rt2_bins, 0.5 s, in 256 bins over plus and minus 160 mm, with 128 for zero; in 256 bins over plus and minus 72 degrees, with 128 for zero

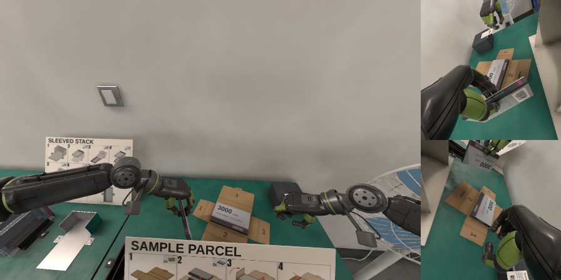R 389 -250 111, 6 13 -99, 40 91 14, 11, tips 17 29 107, 18 65 108, 6 44 74, -10 40 66, -22 39 60. L 393 96 151, -5 -11 -99, -34 94 -9, 8, tips 15 -33 125, 24 -56 125, 6 -55 126, -10 -42 56, -22 -42 51. Base. Camera 112 1 588, 86 2 -50, 2 -100 0

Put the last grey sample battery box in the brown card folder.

0 128 128 128 128 128 128 227 128 128 128 128 128 128 128 128 128 128 128 128 128 128 128 167 47 124 115 123 175 255 128 128 128 128 128 128 128 128 128 128 128 128 128 128 128 128 128 128
